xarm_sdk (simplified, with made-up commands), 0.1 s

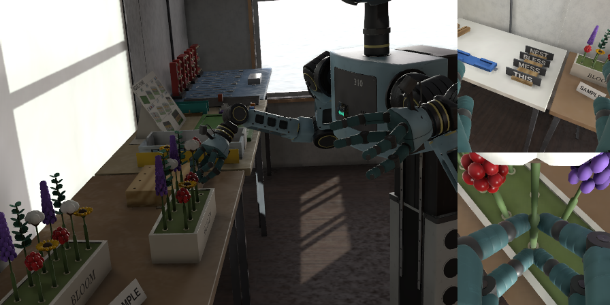R 430 -357 160, 68 29 -67, 39 -92 1, 2, tips 19 -9 130, 19 10 130, -19 5 131, -19 -6 131. L 375 429 437, 96 -14 -23, -11 -99 13, 112, tips 19 66 131, 19 -66 131, -19 -66 131, -19 66 131. Base. Camera 900 1300 752, -31 -90 -29, -94 35 -8
right.set_servo_cartesian([429.5, -357.4, 159.6, 179.3, -47.9, 23.6])
right.set_gripper_position(19)
right.move_thumb(18.5, -9.0, 129.8)
right.move_index(18.6, 9.7, 130.5)
right.move_middle(-18.6, 4.5, 131.2)
right.move_ring(-18.6, -5.5, 131.0)
left.set_servo_cartesian([374.9, 428.8, 436.5, 150.5, -74.7, 22.1])
left.set_gripper_position(850)
left.move_thumb(18.6, 66.1, 131.0)
left.move_index(18.6, -66.1, 131.0)
left.move_middle(-18.6, -66.1, 131.0)
left.move_ring(-18.6, 66.2, 131.0)
base.move(0.0, 0.0, 0.0)

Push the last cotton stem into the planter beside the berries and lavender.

right.set_servo_cartesian([429.2, -356.2, 152.5, 179.6, -47.7, 23.4])
right.set_gripper_position(0)
right.move_thumb(18.5, 15.0, 115.8)
right.move_index(18.6, -27.3, 101.5)
right.move_middle(-18.6, -33.5, 99.2)
right.move_ring(-18.6, 32.5, 100.0)
left.set_servo_cartesian([375.2, 428.6, 436.6, 150.7, -74.8, 22.0])
base.move(0.0, -0.2, 0.0)
